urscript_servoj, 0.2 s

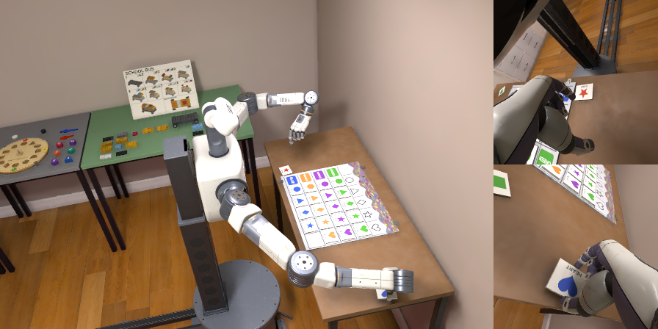R joints 67 60 -69 48 118 -85 -95, 558 -497 29, 0 -1 -100, 22 98 -1, 34, tips 15 13 124, 15 81 125, 6 44 71, -10 40 63, -21 39 57. L joints 76 63 -73 84 116 -113 -116, 452 382 124, 0 0 -100, 80 59 0, 50, tips 15 -2 125, 15 -91 125, 6 -43 74, -10 -40 66, -21 -39 59. Torso joints 595. Base. Camera 47 -1416 1474, 6 78 -63, 98 -16 -11
servoj([1.1679, 1.0402, -1.2102, 0.8331, 2.0598, -1.4765, -1.6570]) # right
rq_move(164) # right
set_thumb([0.015, 0.013, 0.124]) # right
set_index([0.015, 0.081, 0.125]) # right
set_middle([0.006, 0.044, 0.071]) # right
set_ring([-0.010, 0.040, 0.063]) # right
set_little([-0.021, 0.039, 0.057]) # right
servoj([1.3237, 1.1039, -1.2681, 1.4669, 2.0217, -1.9707, -2.0266]) # left
rq_move(122) # left
set_thumb([0.015, -0.002, 0.125]) # left
set_index([0.015, -0.091, 0.125]) # left
set_middle([0.006, -0.043, 0.074]) # left
set_ring([-0.010, -0.040, 0.066]) # left
set_little([-0.021, -0.039, 0.059]) # left
set_torso([0.595])
set_base([0.000, 0.000, 0.0000])

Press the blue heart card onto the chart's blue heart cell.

servoj([1.1905, 1.0564, -1.2062, 0.9289, 2.0427, -1.5561, -1.6939]) # right
rq_move(173) # right
set_thumb([0.015, 0.016, 0.124]) # right
set_index([0.015, 0.080, 0.125]) # right
set_middle([0.006, 0.044, 0.072]) # right
set_ring([-0.010, 0.040, 0.064]) # right
rq_move(123) # left
set_thumb([0.015, -0.003, 0.124]) # left
set_middle([0.006, -0.043, 0.073]) # left
set_base([0.000, 0.000, 0.0001])
